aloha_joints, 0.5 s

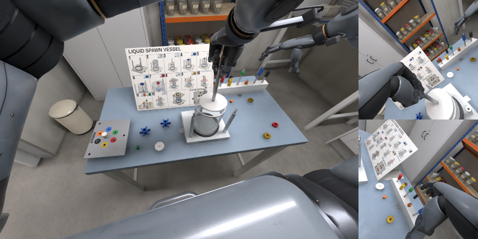R joints -47 120 15 61 -13 59 108, 517 -583 219, 0 1 -100, 91 42 0, 96, tips 17 -31 110, 31 124 111, 6 125 112, -20 124 109. L joints 116 16 -66 78 -103 93 -101, 419 -230 313, -1 0 -100, -99 13 1, 0, tips 17 -40 123, 24 -50 123, 6 -59 125, -14 -42 57. Torso joints 587. Base. Head -15 54. Camera 121 -19 533, 57 -15 -81, -26 -97 0
[2.025, 0.272, -1.151, 1.356, -1.803, 1.626, -1.760, 0.00, 0.017, -0.040, 0.123, 0.024, -0.050, 0.123, 0.006, -0.059, 0.125, -0.014, -0.042, 0.057, -0.818, 2.088, 0.261, 1.067, -0.226, 1.036, 1.887, 1.00, 0.017, -0.031, 0.110, 0.031, 0.124, 0.111, 0.006, 0.125, 0.112, -0.020, 0.124, 0.109, 0.587, 0.000, 0.000, 0.000, -0.261, 0.936]

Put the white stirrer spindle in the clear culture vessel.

[2.042, 0.268, -1.178, 1.409, -1.840, 1.630, -1.713, 0.00, 0.019, -0.060, 0.114, 0.023, -0.042, 0.119, 0.006, -0.043, 0.117, -0.014, -0.043, 0.057, -0.819, 2.089, 0.261, 1.067, -0.225, 1.036, 1.887, 1.00, 0.017, -0.030, 0.111, 0.031, 0.124, 0.111, 0.006, 0.126, 0.112, -0.020, 0.124, 0.109, 0.587, 0.000, 0.000, 0.000, -0.261, 0.936]
